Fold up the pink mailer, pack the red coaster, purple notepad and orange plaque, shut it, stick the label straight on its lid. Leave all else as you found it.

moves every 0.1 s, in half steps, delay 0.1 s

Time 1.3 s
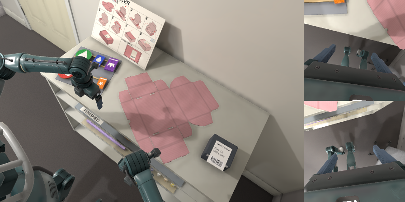C558 R506710291501600500581499441110e533668223 L453704372500600500581500442110e379661377

hold
R500496500 L500496500
R500488500e500488500 L500488500e500488500
R500474500e500474500 L500474500e500474500
R500462500e500462500 L500462500e500462500
R500454500e500458500 L500454500e500458500
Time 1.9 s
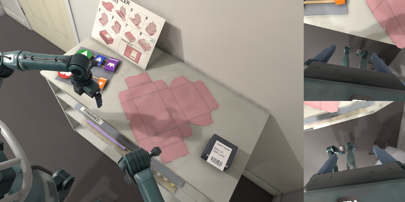C558 R506706291501600500581499441110e533665223 L452700372500600501581500442110e379658377

R500448500e500454500 L500448500e502454498
R500454500e500458500 L500454500e500456498
R500464500e500462500 L500462500e500462500
R500464500e500462500 L500464500e500462500
R500464500e500462500 L500464500e500462500
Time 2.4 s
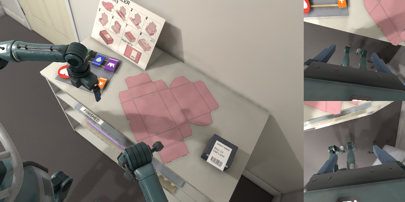C558 R506694291501600500581499441110e533653223 L453688373500600500581500442110e379646377

R500462500e500462500 L500462500e500462500
R500460500e500462500 L500460500e500462500
R500462500e500462500 L500462500e500462500
R500464500e500462500 L500464500e500464500
R500466500e500464500 L500466500e500464500
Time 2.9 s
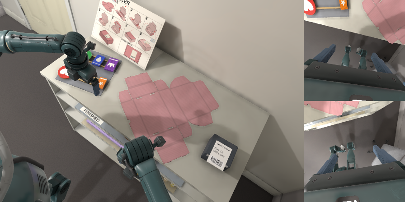C558 R506683291501600500581499441110e533643223 L453677372500600501581500442110e379636377

R500464500e500464500 L500464500e500464500
R500464500e500464500 L500464500e500464500
R500464500e500464500 L500464500e500464500
R500466500e500464500 L500468500e500464502
R500476500e502466500 L500476500e498468502
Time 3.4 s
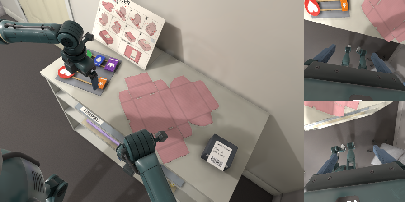C558 R506673291501600500581499441110e533633223 L453667372500600501581500442110e379626377

R500488500 L500488500
hold
hold
hold
hold
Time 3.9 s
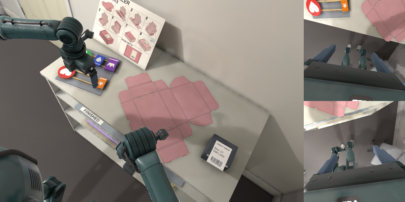C558 R506671291501600500581499441110e533628223 L453665373500600500581500442110e379622377

hold
B503497499
B509492498
B518484496
B526478495
B532472493
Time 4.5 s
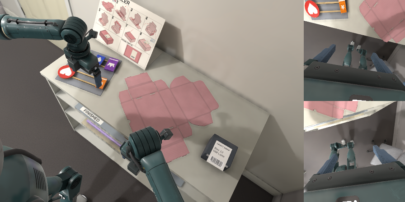C558 R511670292501600500580499441110e538628223 L458665373500600501581500441110e385621379

B535469492
B536467492
B535468493
B533471493
B528475494
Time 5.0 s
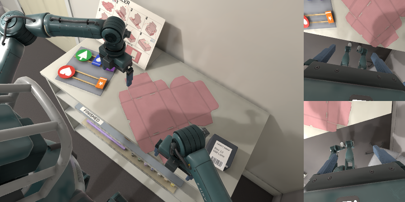C558 R537671294501600500579499438110e561628225 L486665377500600501579501439110e413621384

B522480495
B514487497
B506495498
hold
hold
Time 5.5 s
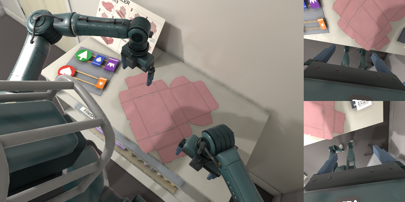C558 R551671295501600500578500437110e575628225 L502665379499600500578501438110e428621387

hold
hold
hold
hold
hold
R498500500
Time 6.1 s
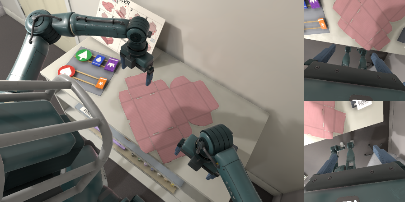C558 R550671295501600500578499437110e574628225 L501665379500600501578500438110e428621387

R495502505502504504500
R485504510503508508500
R478506515503512512500
R470508520506516517500
R461508523509522521500
